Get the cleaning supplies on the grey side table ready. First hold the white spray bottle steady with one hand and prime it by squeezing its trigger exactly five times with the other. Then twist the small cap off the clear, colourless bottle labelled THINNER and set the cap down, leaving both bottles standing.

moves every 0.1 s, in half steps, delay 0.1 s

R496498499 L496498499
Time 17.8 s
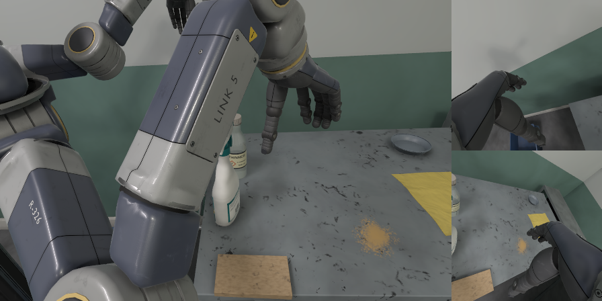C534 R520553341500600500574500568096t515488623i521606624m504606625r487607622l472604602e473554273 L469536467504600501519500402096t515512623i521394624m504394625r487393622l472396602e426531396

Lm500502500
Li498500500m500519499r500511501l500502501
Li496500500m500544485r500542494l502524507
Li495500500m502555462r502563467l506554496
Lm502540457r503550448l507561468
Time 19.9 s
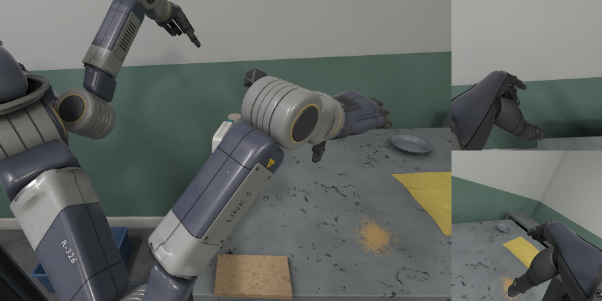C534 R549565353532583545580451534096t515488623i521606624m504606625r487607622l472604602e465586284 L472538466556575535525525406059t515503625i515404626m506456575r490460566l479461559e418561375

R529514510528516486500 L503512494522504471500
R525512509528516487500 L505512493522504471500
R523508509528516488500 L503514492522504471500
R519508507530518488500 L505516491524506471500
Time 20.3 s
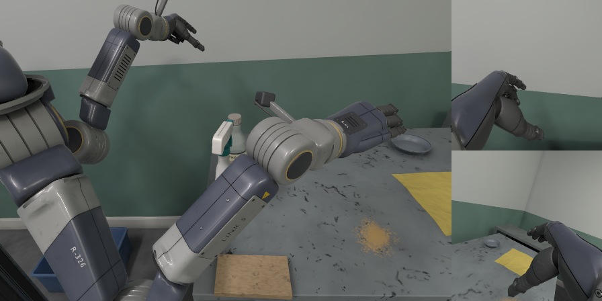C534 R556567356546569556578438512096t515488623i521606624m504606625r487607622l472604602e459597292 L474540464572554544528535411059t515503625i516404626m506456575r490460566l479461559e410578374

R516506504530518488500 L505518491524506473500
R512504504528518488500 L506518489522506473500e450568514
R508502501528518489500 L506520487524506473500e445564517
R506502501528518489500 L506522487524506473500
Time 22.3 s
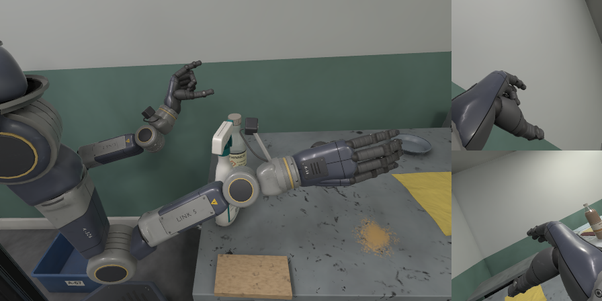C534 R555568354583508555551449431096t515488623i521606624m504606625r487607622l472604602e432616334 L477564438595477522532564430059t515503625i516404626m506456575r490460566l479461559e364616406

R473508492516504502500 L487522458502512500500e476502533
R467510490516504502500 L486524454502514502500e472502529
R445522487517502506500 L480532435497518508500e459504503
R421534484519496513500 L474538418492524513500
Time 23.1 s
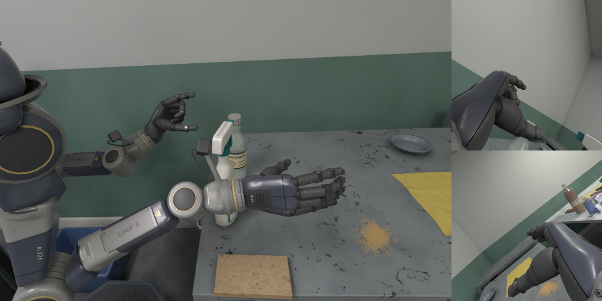C534 R528582348578511562562472427096t515488623i521606624m504606625r487607622l472604602e404613311 L469577409600494496500555417059t515503625i516404626m506456575r490460566l479461559e346617406

R418550493499474522500 L488516450477518519500
R418548493497474522500 L490512456475518519500
R418546497495472522500 L493508463473516521500
R419546500495472522500 L496506467473514521500
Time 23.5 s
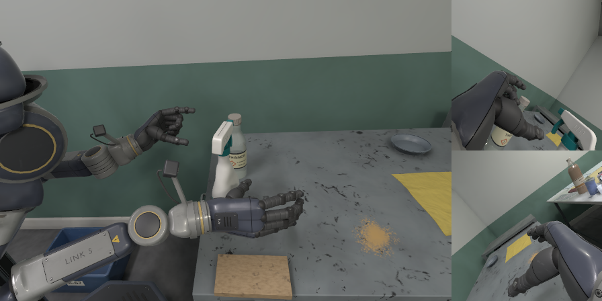C534 R510593348561523576579483441096t515488623i521606624m504606625r487607622l472604602e389598291 L467581399598507483482537409059t515503625i516404626m506456575r490460566l479461559e344616405

R421542506495472522500 L499506474473514521500
R422538512493474521500 L503504480473514521500
R424528522493476521500 L504502486473512519500
R429518531491480519500 L503502490476510517500
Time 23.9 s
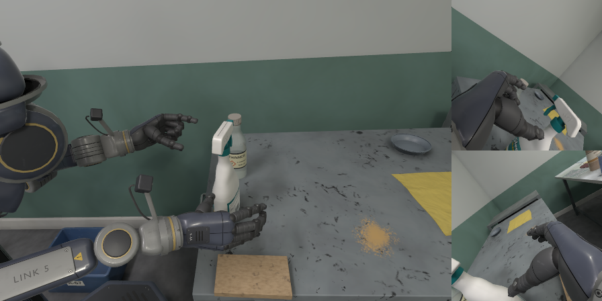C534 R492602350541535584591495458096t515488623i521606624m504606625r487607622l472604602e383580276 L468582394594516471469515406059t515503625i516403626m506456575r490460566l479461559e348617407

R441508537492484513500 L503502492478508515500
R457500535493490509500 L503500496482506512500
R477496521496494503500 L502500498491504507500
R491498507
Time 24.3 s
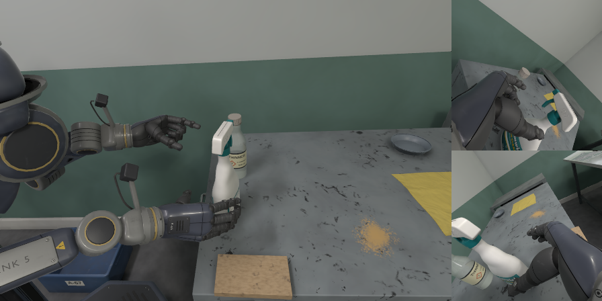C534 R483603357531542585594500466096t515488623i521606624m504606625r487607622l472604602e383574272 L469583392591520464464500407059t515503625i516404626m506456575r490460566l479461559e352617408

hold
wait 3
L498498502
L496498501
hold
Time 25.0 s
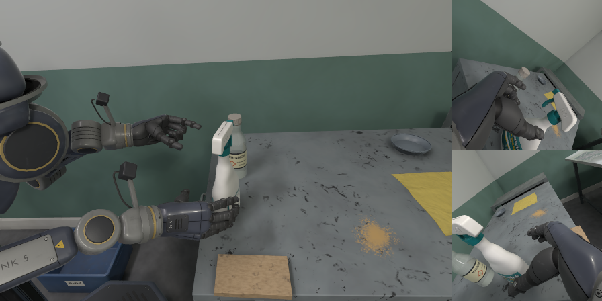C534 R483603357531542585594500466096t515488623i521606624m504606625r487607622l472604602e383574272 L469583392591520464464500407059t515503625i516404626m506456575r490460566l479461559e352617408

hold
R500502502t500501500i500499500m500499500r500499500
R504520513502502500500t500505501i500495501m500495500r500495500l500497502
R509540525i500494501
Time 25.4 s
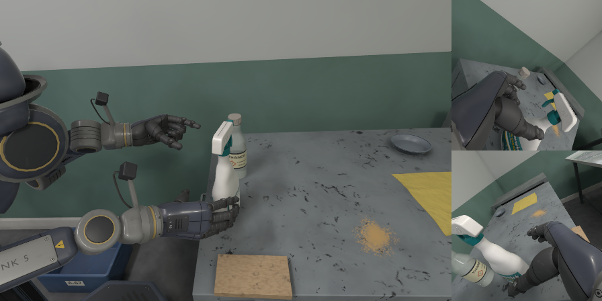C534 R483604357531542585594500466096t515489623i521604625m504606625r487606622l472604602e383577274 L468583392591520464464500407059t515503625i516404626m506456575r490460566l479461559e352617408

R510548532502502498500t500508501i500493501m500495500r500495500l500497502
R512550532502502498500t500507500i500494500m500495500r500495500l500496502e500552544 L502500498
R515544538502502498500t500506500i500495500m500495500r500495500 L522508489
R516534544t500505500i500496500m500495500r500495500l500497501 L543516477
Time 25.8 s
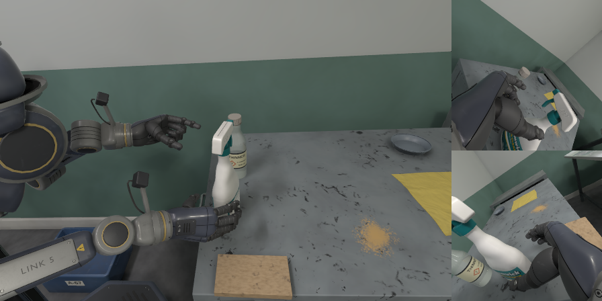C534 R486615366533539586593499464083t515499624i521595625m504598625r488598622l472599605e384589284 L470583392591520465464500407059t515503625i516404626m506456575r490460566l479461559e354616409

R518522549t500506500i500495500m500495500r500495500 L556518473
R518510551t500506500i500495500m500495500r500495500 L558516473
R516504544500500500500t500506500i500496500m500495500r500495500l500494503 L558514473
R512500534t500505500i500495500m500495500r500495500l501486504 L556510475
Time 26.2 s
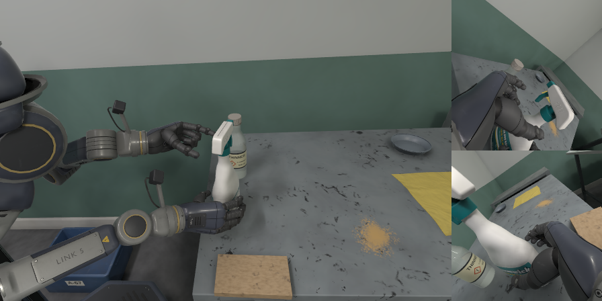C534 R490618375533539586593500464071t515505624i521590625m504592625r488592622l472597606e390598291 L482587386591520465464500407059t515503625i516404626m506456575r490460566l479461559e368614413

R504498519t500505500i500495500m500495500r500495500 L547506478
Rt500505500i500495500m500495500r500495500 L534502484e545484508
Rt500504500i500495500m500495500r500495500l500497500 L517500492
R498498500t500499500i500495500m500495500r500495500l500497500
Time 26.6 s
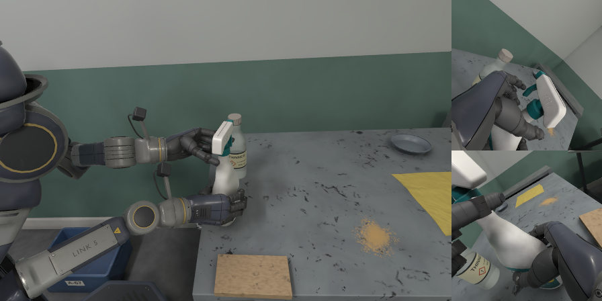C534 R492619379533539586593500464060t515510624i521584625m504586625r488586622l473583610e392600292 L492588382591520465464500407059t515503625i516404626m506456575r490460566l479461559e377611414

Rt500499500i500495500m500495500r500495500
Ri500495500m500495500r500495500l500497500
Ri500495500m500495500r500495500l500497500 L498498500
Ri500501500m500495500r500495500
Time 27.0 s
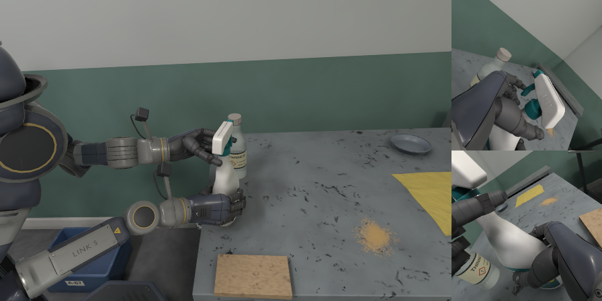C534 R492619379533539586593500464055t515509624i521578626m504579625r488579622l473579610e392600292 L492588382591521465464500407059t515503625i516404626m506456575r490460566l479461559e377611414

Ri500501500m500495500r500495500l500497500
Rt500507500i500496500m500499500r500498500l500496500
Rt501522498i500488499m500496499r500498500
Rt502535493i500482496m500493497r500496499
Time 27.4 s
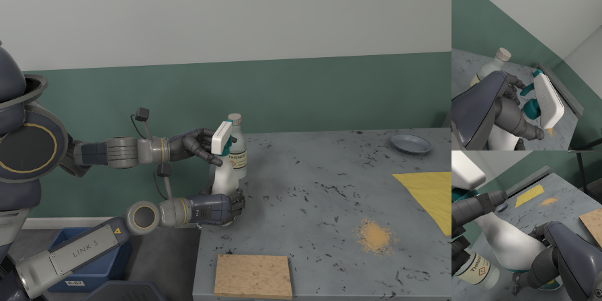C534 R492619379533539586593500464052t515510624i521576626m504577626r488577622l473575610e392600292 L492588382591521464464500407059t515503625i516404626m506456575r490460566l479461559e377611414

R496498499t503538491i499482495m500491497r500495499 L496498499
R494498499t503539490i499480495m500489497
L496498497
hold
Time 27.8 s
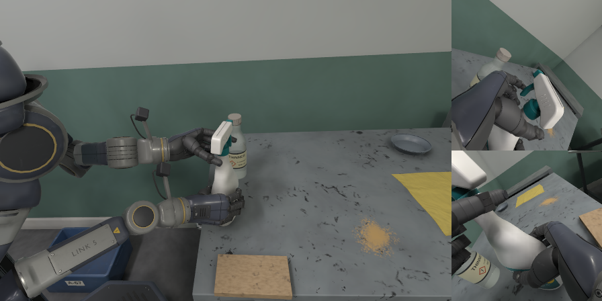C534 R491619379533539586593499464050t516512624i521576625m504577625r487577622l473575610e391600292 L492588382591521465464500407059t515503625i516404626m506456575r490460566l479461559e377611414

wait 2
Lt500497500i500504500
hold
Li500504500
Rt501537491 Lt499497500i499504500
Li499504500
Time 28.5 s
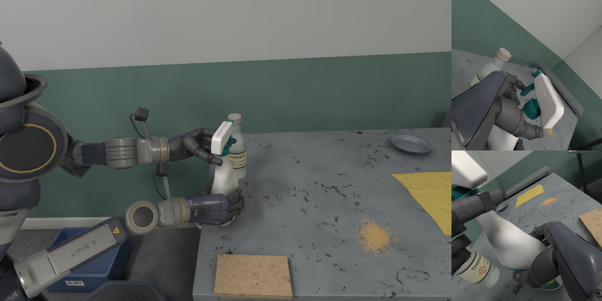C534 R491618379533539586593499464050t516512624i521576625m504577625r487577622l473575610e391600292 L492588382591521464464500407053t515500625i515409626m506456575r490460566l479461559e377611414

Lt500497500i500504500
Li500503500
Lt500498500i500504500
Lt500498500
Li500504500
Lt500498500i500499500
hold
